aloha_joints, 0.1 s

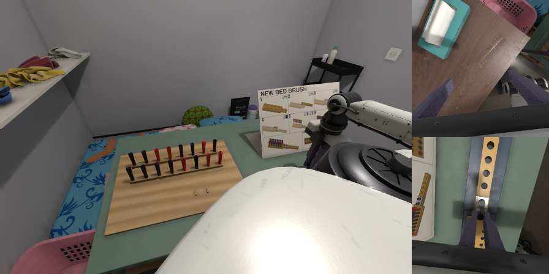R joints 97 140 -102 100 -97 84 -88, 50 -659 831, 0 -1 -100, -76 65 0, 15. L joints -42 130 43 82 119 -88 20, 491 385 1043, 0 0 -100, 0 -100 0, 128. Torso joints 333. Base. Head -55 38. Camera 119 -71 1314, 45 -65 -62, -82 -57 0
[-0.739, 2.270, 0.759, 1.436, 2.077, -1.536, 0.343, 1.00, 1.698, 2.435, -1.782, 1.749, -1.696, 1.463, -1.528, 0.12, 0.333, 0.000, 0.000, 0.000, -0.960, 0.664]

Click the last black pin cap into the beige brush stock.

[-0.738, 2.271, 0.759, 1.436, 2.078, -1.536, 0.343, 1.00, 1.701, 2.431, -1.791, 1.742, -1.697, 1.455, -1.530, 0.00, 0.333, 0.000, 0.000, 0.000, -0.960, 0.664]
